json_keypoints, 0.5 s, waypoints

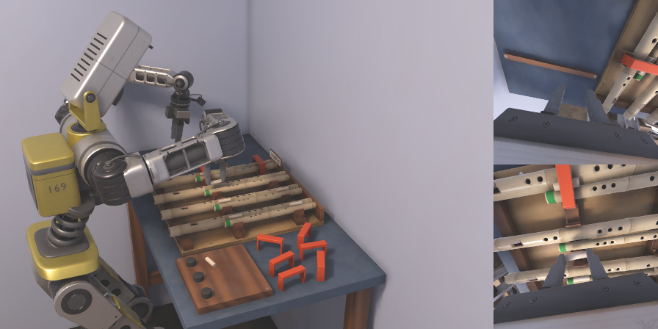R 428 40 104, 0 0 -100, 100 -2 0, 39. L 398 307 147, -17 2 -98, -10 -100 0, 40. Base. Camera -226 -1457 988, 41 79 -45, 89 -46 0
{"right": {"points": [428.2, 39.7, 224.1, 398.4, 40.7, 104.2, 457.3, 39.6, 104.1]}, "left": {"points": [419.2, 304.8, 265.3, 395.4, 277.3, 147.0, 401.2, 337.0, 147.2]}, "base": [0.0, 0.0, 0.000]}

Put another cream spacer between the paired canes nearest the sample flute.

{"right": {"points": [431.3, 58.1, 218.3, 405.5, 60.9, 98.1, 458.2, 55.4, 98.4]}, "left": {"points": [419.1, 304.8, 265.3, 395.3, 277.3, 147.1, 401.1, 337.0, 147.3]}}
